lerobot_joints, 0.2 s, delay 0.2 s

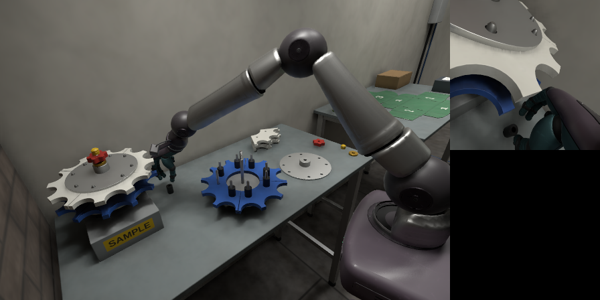R joints 2 48 22 75 -41 27 34, 712 135 916, 0 0 -100, 99 11 0, 31, tips 14 24 124, 23 70 125, 6 70 125, -10 40 66, -21 39 60. Torso joints 645. Base. Camera 112 516 1374, 57 -67 -48, -79 -61 -8
{"j1.pos": 2.2, "j2.pos": 47.5, "j3.pos": 22.3, "j4.pos": 75.4, "j5.pos": -41.1, "j6.pos": 26.5, "j7.pos": 33.6, "grip.pos": 33, "thumb_x.pos": 14.2, "thumb_y.pos": 23.6, "thumb_z.pos": 123.7, "index_x.pos": 23.5, "index_y.pos": 70.0, "index_z.pos": 125.0, "middle_x.pos": 6.1, "middle_y.pos": 69.9, "middle_z.pos": 125.1, "ring_x.pos": -10.0, "ring_y.pos": 40.1, "ring_z.pos": 66.2, "little_x.pos": -21.4, "little_y.pos": 38.6, "little_z.pos": 60.0, "t1.pos": 644.8, "forward.pos": 0.0, "left.pos": 0.0, "turn_left.pos": 0.0}

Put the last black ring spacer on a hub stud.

{"j1.pos": 0.0, "j2.pos": 50.4, "j3.pos": 18.6, "j4.pos": 76.3, "j5.pos": -42.7, "j6.pos": 22.1, "j7.pos": 36.6, "grip.pos": 33, "thumb_x.pos": 14.4, "thumb_y.pos": 22.8, "thumb_z.pos": 123.8, "index_x.pos": 23.5, "index_y.pos": 70.9, "index_z.pos": 125.1, "middle_x.pos": 6.0, "middle_y.pos": 70.2, "middle_z.pos": 125.1, "ring_x.pos": -10.0, "ring_y.pos": 40.2, "ring_z.pos": 65.7, "little_x.pos": -21.1, "little_y.pos": 38.6, "little_z.pos": 60.1, "t1.pos": 644.8, "forward.pos": -0.1, "left.pos": -0.1, "turn_left.pos": 0.0}
